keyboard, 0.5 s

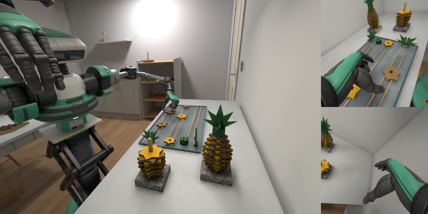R -224 38 275, 0 100 0, 83 0 -56, 96, tips 15 -12 123, 21 106 124, 4 106 125, -13 107 122, -28 104 102. L 25 374 921, -33 91 -25, -58 2 82, 58, tips 15 3 124, 15 -96 126, 6 -44 74, -10 -41 65, -22 -39 59. Base. Camera 468, -2 35 94, 100 7 0

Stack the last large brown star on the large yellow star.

L> d19 f17 w114 e9
